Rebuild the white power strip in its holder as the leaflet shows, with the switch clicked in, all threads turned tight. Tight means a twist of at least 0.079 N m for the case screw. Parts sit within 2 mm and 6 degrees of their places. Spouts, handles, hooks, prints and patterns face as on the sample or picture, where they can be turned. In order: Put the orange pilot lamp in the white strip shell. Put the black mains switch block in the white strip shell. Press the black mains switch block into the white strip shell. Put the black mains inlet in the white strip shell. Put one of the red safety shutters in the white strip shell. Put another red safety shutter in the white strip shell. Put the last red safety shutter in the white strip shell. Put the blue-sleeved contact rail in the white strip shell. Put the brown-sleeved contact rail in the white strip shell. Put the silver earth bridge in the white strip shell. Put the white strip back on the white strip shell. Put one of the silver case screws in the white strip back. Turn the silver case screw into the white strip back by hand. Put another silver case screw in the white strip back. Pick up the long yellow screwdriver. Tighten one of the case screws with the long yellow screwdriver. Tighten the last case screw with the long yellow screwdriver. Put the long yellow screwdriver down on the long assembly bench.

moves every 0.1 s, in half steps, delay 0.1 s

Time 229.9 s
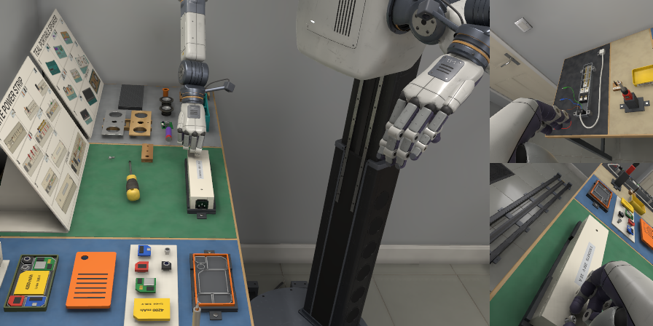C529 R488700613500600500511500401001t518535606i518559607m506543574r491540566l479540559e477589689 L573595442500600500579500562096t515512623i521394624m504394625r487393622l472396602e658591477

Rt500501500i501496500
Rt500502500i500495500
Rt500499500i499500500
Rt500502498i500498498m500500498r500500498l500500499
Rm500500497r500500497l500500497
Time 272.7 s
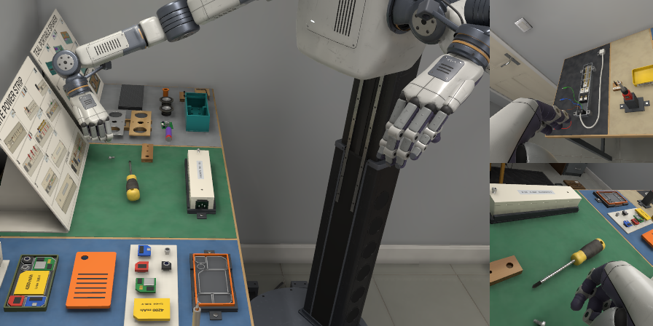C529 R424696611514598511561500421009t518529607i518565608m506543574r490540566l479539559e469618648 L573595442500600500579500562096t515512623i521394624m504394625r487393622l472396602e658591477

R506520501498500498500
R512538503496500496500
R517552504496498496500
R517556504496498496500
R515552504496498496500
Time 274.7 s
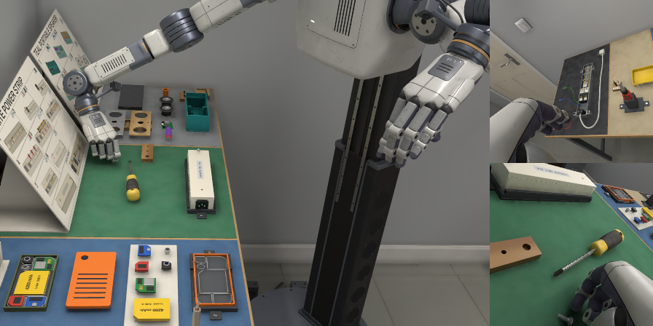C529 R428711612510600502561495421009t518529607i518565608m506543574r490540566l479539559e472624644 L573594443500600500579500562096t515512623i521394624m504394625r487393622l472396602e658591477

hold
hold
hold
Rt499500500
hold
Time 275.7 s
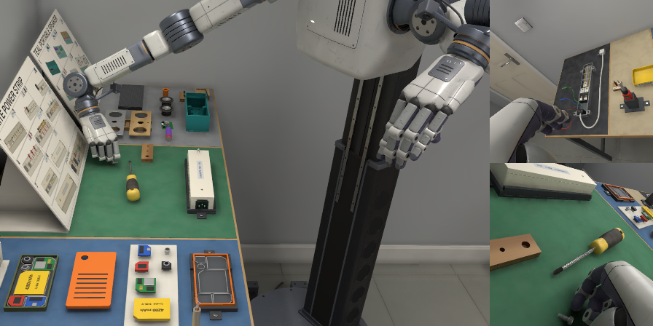C529 R428712612510599502561495421009t517530607i518565608m506543574r490540566l479539559e472624643 L573595442500600500579500562096t515512623i521394624m504394625r487393622l472396602e658591477

hold
R500502500t500505500i500495500
hold
Ri500495500
Ri501495500
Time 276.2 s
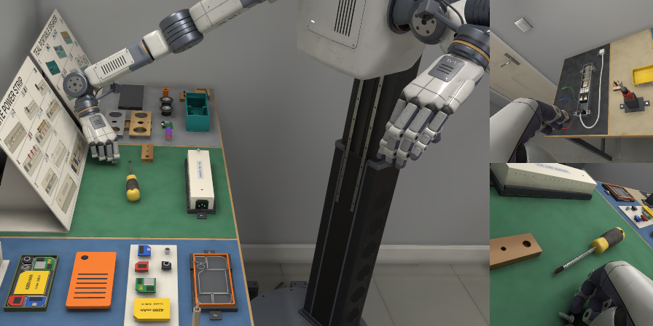C529 R428712612510600502561496421003t517533606i518561608m506543574r490540566l479539559e471624643 L573595442500600500579500562096t515512623i521394624m504394625r487393622l472396602e658591477

Ri501495500
R502500498i501494500
Rt500502500i500494499
Rt500501500i500495499
R500502500t501501499i500498498m500500499r500500499l500500499
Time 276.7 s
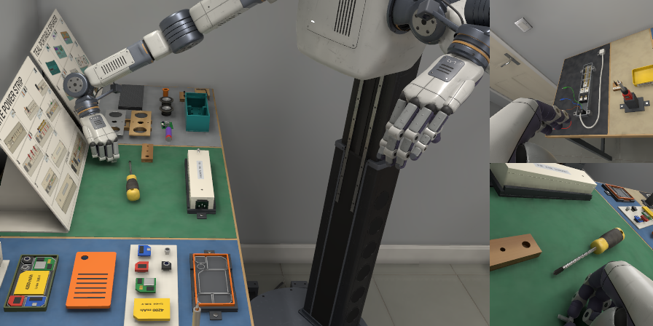C529 R428712612510599502561495421000t517535607i519554609m506543574r490540566l479539559e472624643 L573595442500600500579500562096t515512623i521394624m504394625r487393622l472396602e658591477

Rm500500498r500500497l500500498
Rm500500497l501500497
Rm500500497r500500497
hold
Ri500499500m500501498r500501498l500501499
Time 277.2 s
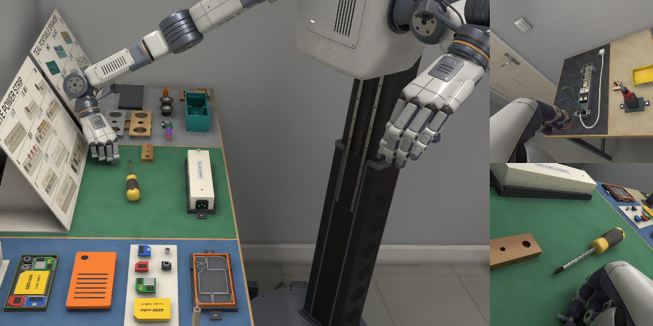C529 R428712612510599502561495421000t518535606i519554607m506543570r490540563l479539556e472624642 L573595442500600500579500562096t515512623i521394624m504394625r487393622l472396602e658591477

hold
hold
R500502500t500502499i501497499m500500499l500500499
hold
hold
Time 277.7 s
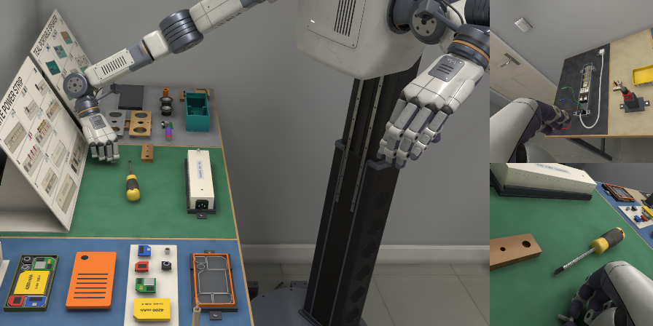C529 R428712612510600502561495421000t518535606i519554608m506544569r490541561l479540555e472624642 L573595442500600500579500562096t515512623i521394624m504394625r487393622l472396602e658591477

hold
hold
hold
hold
hold
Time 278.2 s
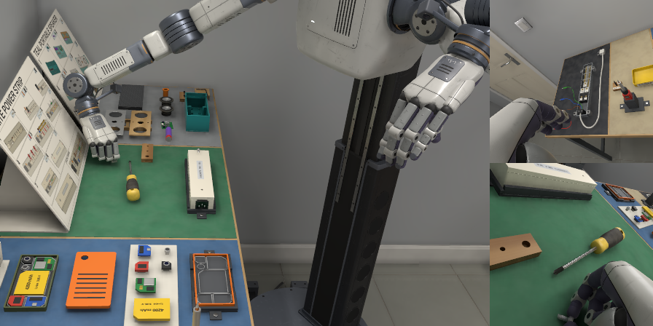C529 R428712612510599502561495421000t517535606i519554608m506544569r490541561l479540555e471624642 L573595442500600500579500562096t515512623i521394624m504394625r487393622l472396602e658591477

hold
hold
R500500500
R500496500
R500490500
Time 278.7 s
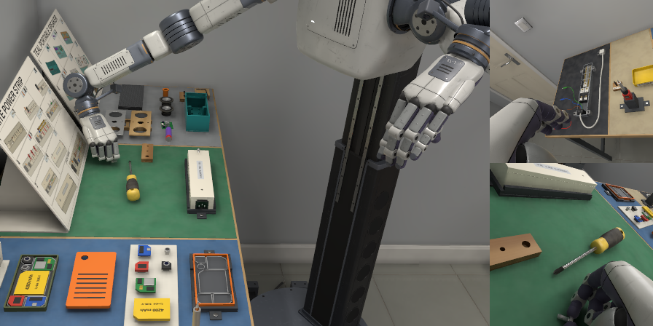C529 R428712612510599502561495421000t517535606i519554608m506544569r490541561l479540555e472624642 L573595442500600500579500562096t515512623i521394624m504394625r487393622l472396602e658591477

R500484500
R500474502
R500464502
R504446498498502500500
R509434493498504502500
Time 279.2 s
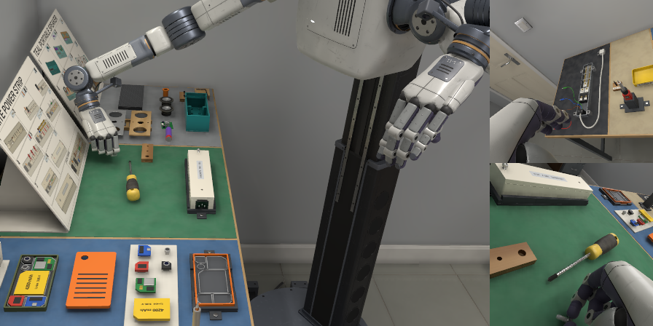C529 R428706612510600502561496421000t517535606i519554608m506544569r490541561l479540555e473623649 L573595442500600500579500562096t515512623i521394624m504394625r487393622l472396602e658591477

R524440481496508504500
R540458467495510509500
R564480448491516513500
R579492434490520519500e549496579
R592498427488524521500
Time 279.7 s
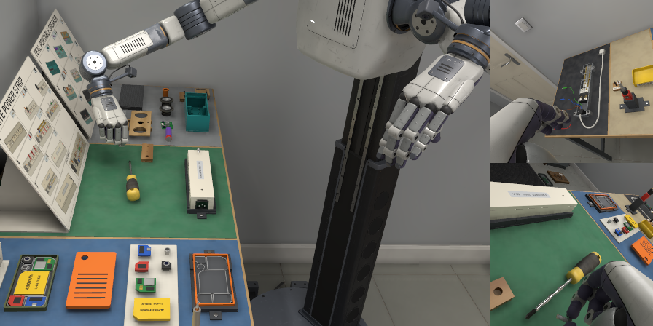C529 R439696603500600497552497415000t517535606i519554608m506544569r490541561l479540555e482622671 L573595442500600500579500562096t515512623i521394624m504394625r487393622l472396602e658591477

R594500425488526521500
R598500422488526521500
R595502420491526523500
R597500420493524523500
R599500418493524523500
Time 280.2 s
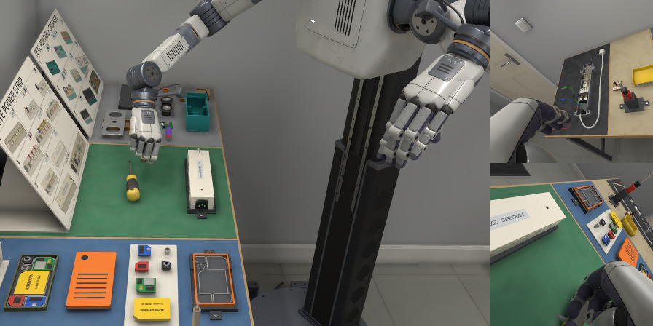C529 R459696586482598492535499406000t517535606i519554608m506544569r490541561l479540555e489622680 L573595442500600500579500562096t515512623i521394624m504394625r487393622l472396602e658591478

R597500418493524523500e582578480
R591500421495526523500e612598463
R580500430497524523500e623596451
R568500442498520520500
R548502460500514514500
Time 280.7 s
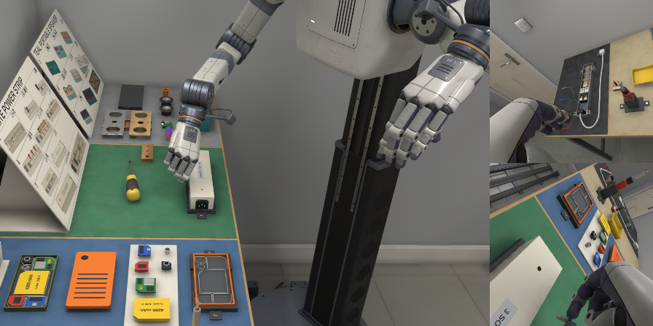C529 R482696566462592493515499401000t517535606i519554608m506544569r490541561l479540555e515643672 L573595442500600500579500562096t515512623i521394624m504394625r487393622l472396602e658591477

R529502474499510510500
R513502488
hold
hold
R500500500
hold
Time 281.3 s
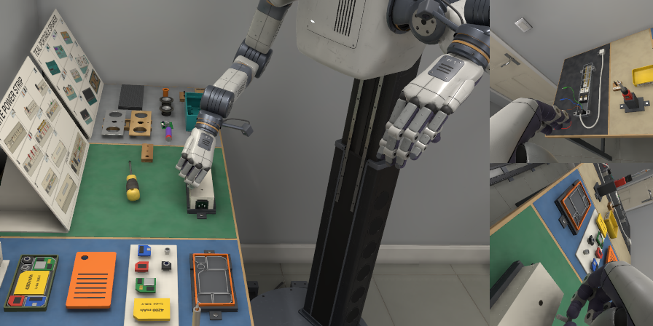C529 R485696563458590495511499401000t517535606i519554608m506544569r490541561l479540555e523647668 L573595442500600500579500562096t515512623i521394624m504394625r487393622l472396602e658591477

Re482494504
Re457484509
Re433476514
Re427472511
Re426468509
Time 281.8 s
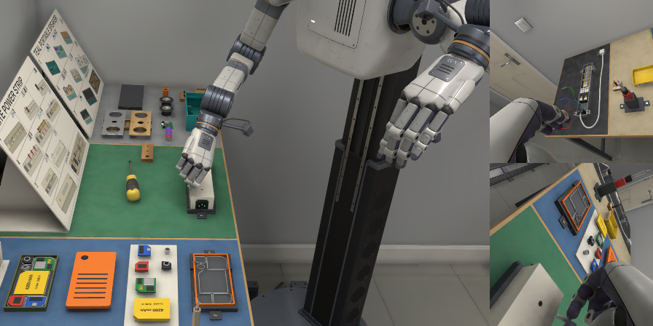C529 R486696563458590495511499401000t517535606i519554608m506544569r490541561l479540555e513643670 L573595442500600500579500562096t515512623i521394624m504394625r487393622l472396602e658591477

Re438470503
R504500500500500502500
R510502501500500504500
R518502500499500508500
R520504502499500512500
